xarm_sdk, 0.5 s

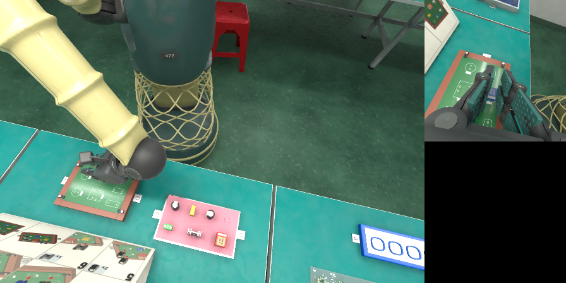R 617 -209 861, -24 -69 -68, -94 33 -1, 14. Camera 869 31 1429, -48 13 -87, 12 99 8
arm.set_servo_cartesian([616.6, -209.2, 860.9, -179.3, -46.9, -109.8])
arm.set_gripper_position(109)

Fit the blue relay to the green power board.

arm.set_servo_cartesian([615.4, -209.6, 845.0, -179.3, -46.9, -109.8])
arm.set_gripper_position(3)
